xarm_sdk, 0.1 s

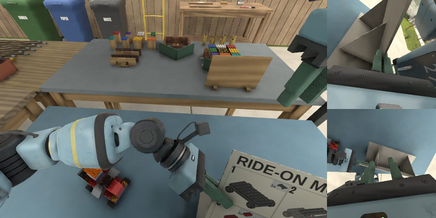R 352 -256 1141, 0 0 -100, 8 -100 0, 35. L 257 -146 952, -59 -70 -41, -78 38 49, 3. Base. Head -7 46. Camera 199 -10 1297, 69 -8 -72, -12 -99 0
right.set_servo_cartesian([352.4, -256.5, 1140.6, 179.9, -0.1, 4.7])
right.set_gripper_position(270)
left.set_servo_cartesian([256.8, -146.3, 952.1, 129.5, -50.2, -72.6])
left.set_gripper_position(22)
base.move(0.0, 0.0, 0.0)
head.move(-6.9, 45.8)

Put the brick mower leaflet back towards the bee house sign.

right.set_servo_cartesian([352.7, -256.1, 1140.5, 179.9, -0.1, 4.7])
left.set_servo_cartesian([312.2, -140.5, 955.9, 128.1, -50.9, -67.5])
left.set_gripper_position(0)
head.move(-6.8, 45.7)
